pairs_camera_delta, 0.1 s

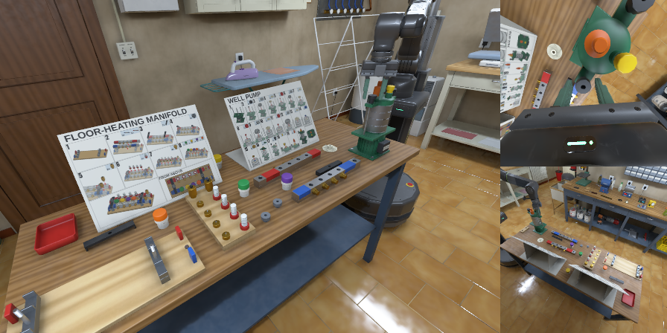R 456 -263 884, 5 85 52, 94 14 -31, 43. Base. Camera 1297, -4 -85 -52

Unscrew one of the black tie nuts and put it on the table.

position x=+0 y=+0 z=+0 rotation rx=+0.0 ry=-0.4 rz=-0.2 grip=-40
